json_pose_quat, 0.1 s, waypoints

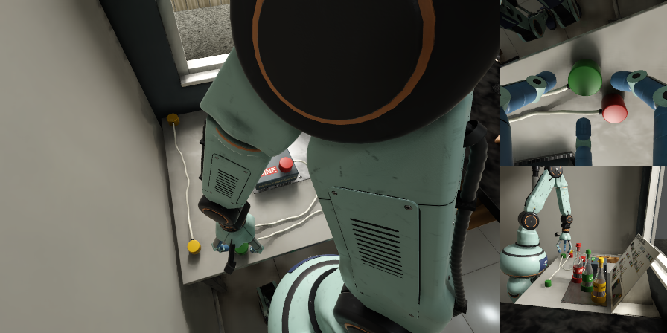R 192 171 59, -7 -6 -100, 77 63 -9, 63, tips 0 -40 147, 34 20 147, -34 20 147. Base. Head -17 59. Camera 34 191 698, 49 -15 -86, -29 -96 0
{"arm": {"position": [0.192, 0.171, 0.059], "rotation": [0.020, -0.427, -0.903, 0.040], "gripper": 0.063, "thumb": [0.000, -0.040, 0.147], "index": [0.034, 0.020, 0.147], "middle": [-0.034, 0.020, 0.147]}, "base": [0.000, 0.000, 0.000], "head": [-0.289, 1.029]}

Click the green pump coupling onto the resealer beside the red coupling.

{"arm": {"position": [0.187, 0.172, 0.049], "rotation": [0.019, -0.425, -0.904, 0.043], "gripper": 0.053, "thumb": [0.000, -0.035, 0.147], "index": [0.030, 0.017, 0.147], "middle": [-0.030, 0.017, 0.147]}, "base": [-0.001, 0.000, 0.000]}
